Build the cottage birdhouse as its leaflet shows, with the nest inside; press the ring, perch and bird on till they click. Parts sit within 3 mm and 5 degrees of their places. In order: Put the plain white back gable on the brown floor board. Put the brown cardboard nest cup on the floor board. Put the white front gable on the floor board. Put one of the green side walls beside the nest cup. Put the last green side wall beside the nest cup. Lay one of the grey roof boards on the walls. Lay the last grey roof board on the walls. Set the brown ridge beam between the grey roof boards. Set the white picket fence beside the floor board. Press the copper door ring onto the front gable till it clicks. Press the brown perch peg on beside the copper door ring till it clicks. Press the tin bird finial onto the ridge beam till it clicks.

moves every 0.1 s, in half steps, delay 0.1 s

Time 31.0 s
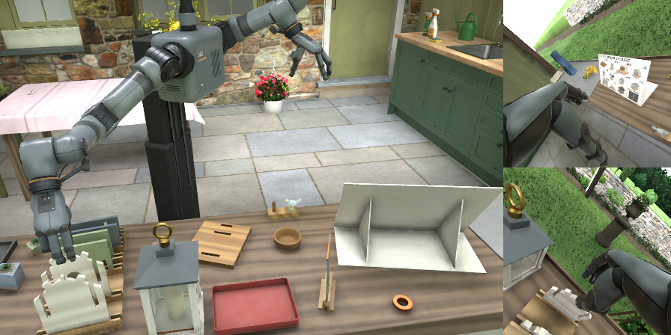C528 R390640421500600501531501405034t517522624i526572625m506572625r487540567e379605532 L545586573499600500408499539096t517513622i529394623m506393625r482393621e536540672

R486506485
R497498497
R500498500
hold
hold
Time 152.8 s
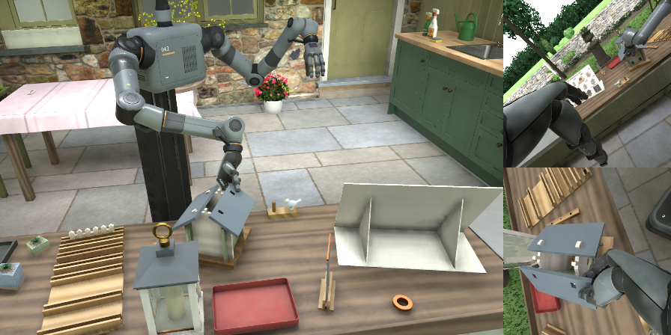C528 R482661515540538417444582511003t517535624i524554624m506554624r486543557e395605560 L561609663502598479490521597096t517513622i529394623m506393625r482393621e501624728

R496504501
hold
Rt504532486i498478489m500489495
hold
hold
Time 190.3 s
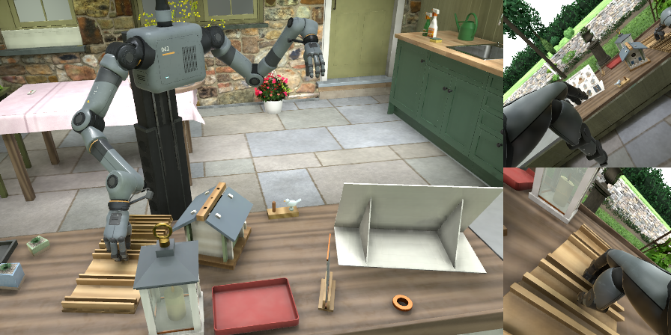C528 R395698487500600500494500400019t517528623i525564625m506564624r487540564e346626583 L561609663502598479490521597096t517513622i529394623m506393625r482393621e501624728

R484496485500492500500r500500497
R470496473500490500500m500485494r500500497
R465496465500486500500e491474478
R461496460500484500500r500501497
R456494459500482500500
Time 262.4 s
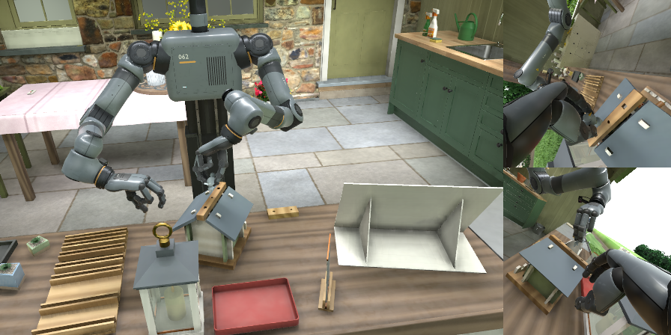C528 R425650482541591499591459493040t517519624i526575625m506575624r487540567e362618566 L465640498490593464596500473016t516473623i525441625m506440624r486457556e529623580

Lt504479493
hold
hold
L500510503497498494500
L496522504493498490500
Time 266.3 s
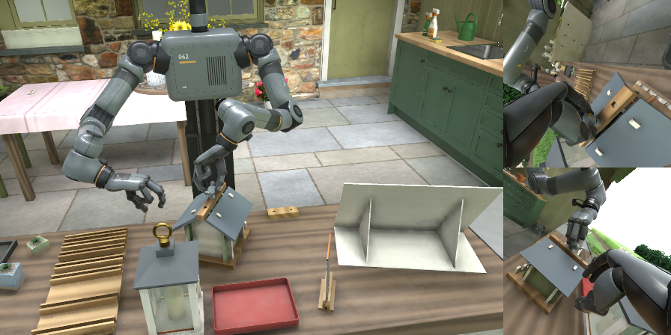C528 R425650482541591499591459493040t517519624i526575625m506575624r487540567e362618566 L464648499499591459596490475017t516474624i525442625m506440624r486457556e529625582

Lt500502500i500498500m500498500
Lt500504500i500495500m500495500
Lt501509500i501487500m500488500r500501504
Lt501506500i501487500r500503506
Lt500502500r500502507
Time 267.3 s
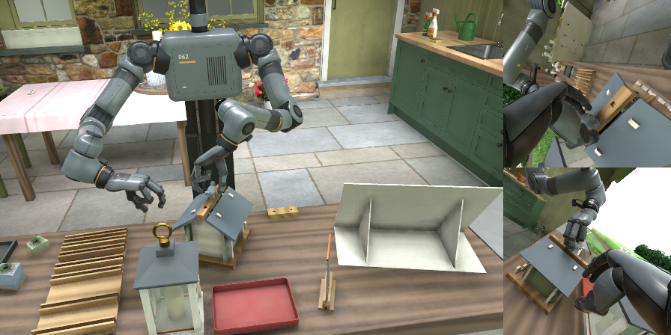C528 R425650482541591499591459493040t517519624i526575625m506575624r487540567e362618566 L464649499499591459596490475040t517482624i526425625m506425624r487459566e529626582

L502460523
L502456528
L498450542
L495444556
L495446562
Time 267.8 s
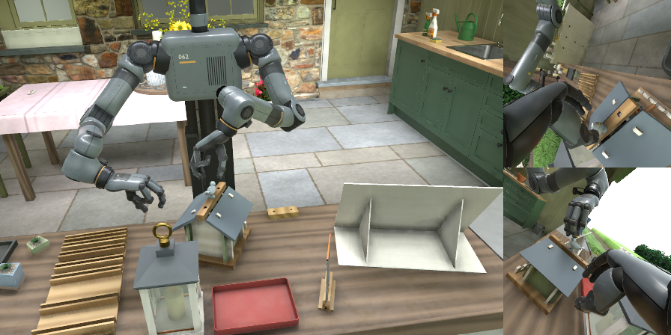C528 R425650482541591499591459493040t517519624i526575625m506575624r487540567e362618566 L464638506499591459596490475040t517482624i526425625m506425624r487459567e532625583

L495450559
L495462545
L496476528
L498488513
hold
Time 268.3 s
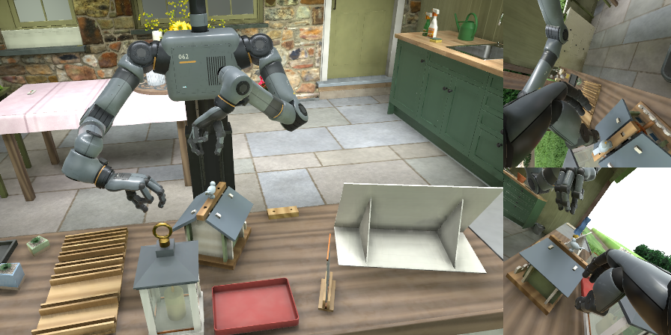C528 R425650482541591499591459493040t517519624i526575625m506575624r487540567e362618566 L463626519499591459596490476040t517482624i526425625m506425624r487459567e534626585

hold
hold
hold
hold
hold
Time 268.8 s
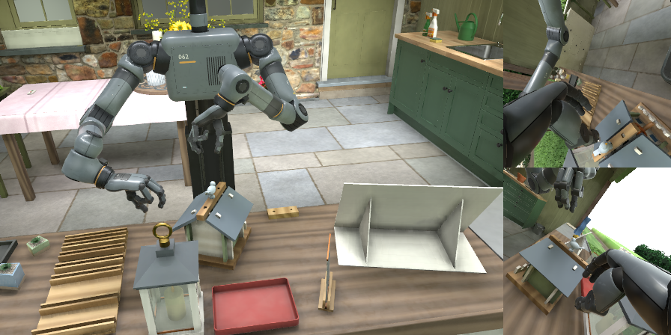C528 R425650482541591499591459493040t517519624i526575625m506575624r487540567e362618566 L463626519499591459596490476040t517482624i526425625m506425624r487459567e534626585

hold
hold
hold
hold
hold
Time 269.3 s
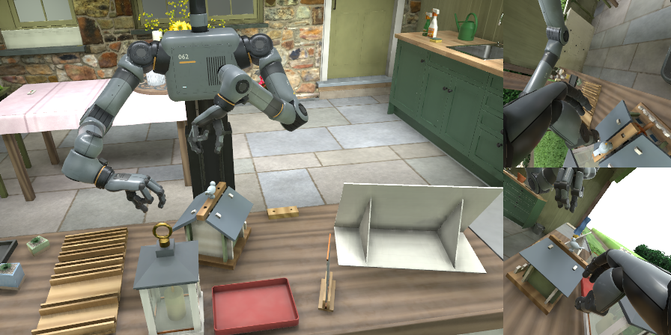C528 R425650482541591499591459493040t517519624i526575625m506575624r487540567e362618566 L463626519499591459596490475040t517482624i526425625m506425624r487459567e534626585

done
